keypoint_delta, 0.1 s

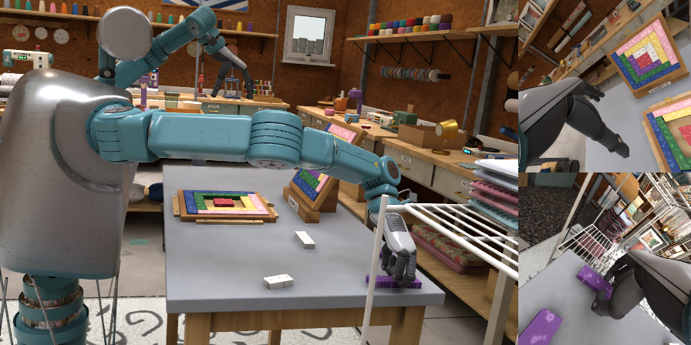R 302 403 863, 0 100 0, 17 -1 -99, 11, tips 17 28 107, 18 65 108, 6 44 69. L -71 99 1413, 0 100 0, -88 0 -48, 96, tips 15 12 123, 21 -106 124, 4 -106 125. Base. Camera 411, 2 23 97, 100 -8 0

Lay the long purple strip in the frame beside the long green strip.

R498483502501500489497500511t500505498i501493497m500500497 L500500500 B500500500
